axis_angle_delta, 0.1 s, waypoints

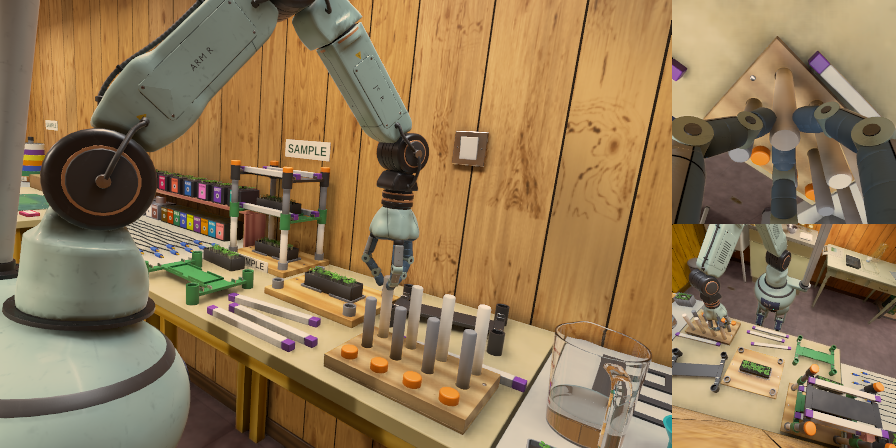R 435 -164 141, 0 0 -100, 26 -97 0, 14, tips 0 -15 144, 14 8 144, -13 7 144. Base. Camera -255 -554 401, 78 60 -19, 62 -78 8

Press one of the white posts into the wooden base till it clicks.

position: 0.0 0.1 2.6; gripper: 1.7; thumb: 0.0 2.4 -1.5; index: -3.1 -1.8 -2.4; middle: 3.0 -1.8 -2.4
base: 0.0 0.0 0.0
